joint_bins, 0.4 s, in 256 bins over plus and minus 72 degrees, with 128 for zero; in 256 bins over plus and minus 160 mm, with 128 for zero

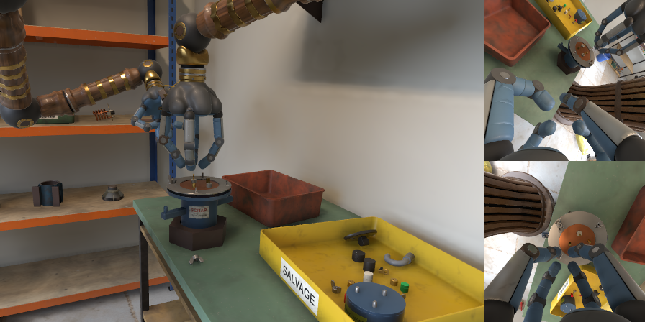R joints 24 97 -107 133 83 -73 142, 422 -2 204, 0 -1 -100, 83 -55 0, 27, tips 0 -23 179, 23 0 178, 0 24 179, -24 0 179. L joints 87 47 -81 113 101 -99 111, 499 291 219, -11 -76 -65, -10 -64 76, 14, tips 0 0 178, 34 0 132, 0 -34 132, -34 0 132. Torso joints 398. Base. Camera 16 -762 401, 57 79 -22, 82 -58 4

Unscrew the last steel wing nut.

115 126 131 124 130 125 143 35 128 128 128 128 128 128 128 128 128 128 128 128 128 128 128 128 128 128 129 18 128 128 128 128 128 128 128 128 128 128 128 128 126 128 128 128
